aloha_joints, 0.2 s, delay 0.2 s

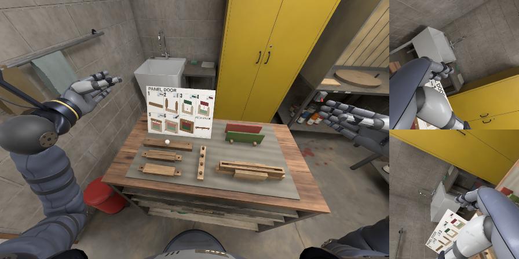R joints 6 29 61 142 -96 89 -83, 377 -346 475, 57 82 6, 79 -53 -31, 96, tips 15 -12 123, 21 106 124, 4 106 125, -13 107 122, -28 104 102. L joints 23 26 11 144 31 -78 115, 504 241 501, 70 -70 8, -70 -68 20, 96, tips 15 12 123, 21 -106 124, 4 -106 125, -13 -107 122, -28 -104 102. Torso joints 843. Base. Head 0 47. Camera 130 -1 675, 69 0 -73, -1 -100 0
[0.409, 0.460, 0.199, 2.511, 0.538, -1.362, 2.009, 1.00, 0.015, 0.012, 0.123, 0.021, -0.106, 0.124, 0.004, -0.106, 0.125, -0.013, -0.107, 0.122, -0.028, -0.104, 0.102, 0.102, 0.498, 1.058, 2.474, -1.670, 1.549, -1.447, 1.00, 0.015, -0.012, 0.123, 0.021, 0.106, 0.124, 0.004, 0.106, 0.125, -0.013, 0.107, 0.122, -0.028, 0.104, 0.102, 0.843, 0.000, 0.000, 0.000, -0.006, 0.816]

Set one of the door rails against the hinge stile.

[0.408, 0.462, 0.203, 2.513, 0.542, -1.363, 2.009, 1.00, 0.015, 0.012, 0.123, 0.021, -0.106, 0.124, 0.004, -0.106, 0.125, -0.013, -0.107, 0.122, -0.028, -0.104, 0.102, 0.101, 0.498, 1.062, 2.478, -1.667, 1.551, -1.444, 1.00, 0.015, -0.012, 0.123, 0.021, 0.106, 0.124, 0.004, 0.106, 0.125, -0.013, 0.107, 0.122, -0.028, 0.104, 0.102, 0.843, -0.051, -0.002, 0.072, -0.006, 0.816]
